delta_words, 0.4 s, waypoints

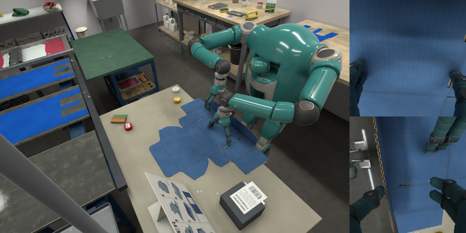R 159 733 824, -14 99 -9, -86 -17 -47, 69, tips 0 -44 146, 12 42 146, -12 43 146. L 164 801 674, -8 100 -4, 51 1 -86, 126, tips 0 76 145, 12 -75 146, -12 -74 147. Base. Camera 817, -6 69 72, 100 9 0

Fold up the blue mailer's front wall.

R up 30 away 30 tipleft 1 open 3t500498500i500501500m500501500 L right 2 down 16 tipaway 0 close 7t500491503i500508503m500500500 B500500500
